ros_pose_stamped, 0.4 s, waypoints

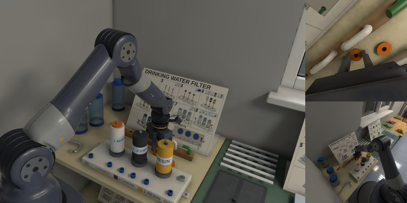R 560 -112 14, -1 0 -100, -34 -94 0, 36. Base. Camera -217 -490 686, 79 42 -45, 50 -87 6
pose: {position: {x: 0.5597, y: -0.1121, z: 0.0136}, orientation: {x: -0.985, y: 0.172, z: 0.003, w: 0.001}}
gripper: {position: 0.0362}
base: {forward: 0.0000, left: 0.0000, turn_left: 0.000}

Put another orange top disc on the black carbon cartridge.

pose: {position: {x: 0.5596, y: -0.1122, z: 0.0318}, orientation: {x: -0.985, y: 0.172, z: 0.003, w: 0.002}}
gripper: {position: 0.0005}
base: {forward: 0.0000, left: 0.0001, turn_left: 0.000}
